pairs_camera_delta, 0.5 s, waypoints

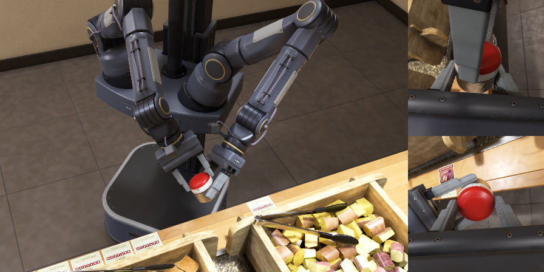R -16 112 1335, 50 77 40, -85 53 3, 61. L 4 141 1351, -56 83 -4, -39 -21 90, 61. Camera 1135, 7 -72 -69

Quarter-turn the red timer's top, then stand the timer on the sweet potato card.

R: position x=-1 y=-2 z=-1 rotation rx=-0.1 ry=+0.0 rz=+0.0 grip=+15 | L: position x=+0 y=+0 z=+0 rotation rx=-0.1 ry=+0.0 rz=-0.2 grip=-16
